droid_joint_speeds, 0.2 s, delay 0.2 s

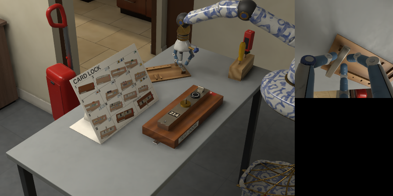R joints -23 58 -17 61 15 63 -47, 646 152 65, 1 -1 -100, 59 81 -1, 23, tips 0 -26 144, 14 8 142, -14 8 142. Torso joints 582. Base. Camera -384 1779 1151, 51 -65 -56, -79 -61 0

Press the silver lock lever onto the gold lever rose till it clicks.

[-0.01, 0.01, 0.00, 0.02, 0.00, -0.03, 0.01, 0.71, 0.000, 0.000, 0.000, 0.000, 0.000, 0.000, 0.000, 0.000, 0.000, 0.000, 0.000, 0.000, 0.00]
